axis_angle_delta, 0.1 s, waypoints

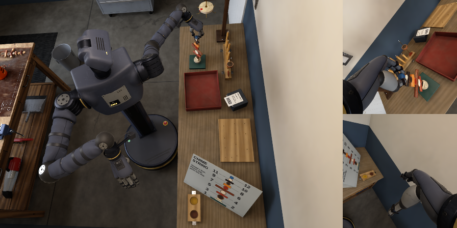R 496 -74 1363, 0 0 -100, 100 0 0, 96, tips 15 -12 123, 21 106 124, 4 106 125, -13 107 122, -28 104 102. L -228 631 1094, 0 0 -100, -76 -64 0, 11, tips 19 -33 123, 25 -59 126, 6 -59 124, -10 -43 56, -22 -42 51. Camera 783 125 2424, -39 7 -92, 43 90 -12

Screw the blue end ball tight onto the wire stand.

right position: 0.1 0.0 -0.1; rotation: 0.05 0.15 -0.99 0.3
left position: 0.1 0.0 0.0; rotation: -0.07 0.22 0.97 0.5; gripper: 0.0; thumb: 0.0 -0.3 -0.1; index: 0.0 0.2 -0.1; middle: 0.1 0.2 -0.1; ring: 0.0 0.1 0.1; little: 0.0 0.0 0.0
